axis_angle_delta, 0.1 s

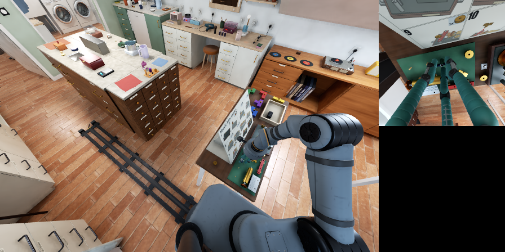R 420 88 46, 0 1 -100, 87 50 0, 25. Base. Camera -1 210 827, 47 32 -82, 57 -82 0

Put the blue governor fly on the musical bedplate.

position: 0.0 0.0 0.0; rotation: 0.56 -0.83 0.00 0.5; gripper: 0.9
base: 0.0 0.0 0.0
